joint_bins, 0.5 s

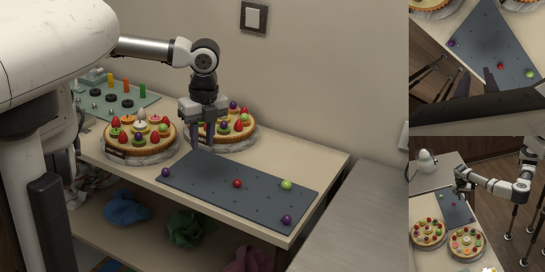R joints -54 102 90 116 79 85 59, 674 -37 135, 0 0 -100, 86 -51 0, 30. Torso joints 679. Base. Camera -147 -550 729, 73 45 -51, 54 -84 3

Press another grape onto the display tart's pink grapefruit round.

188 128 135 115 129 123 82 70 128 128 128 128
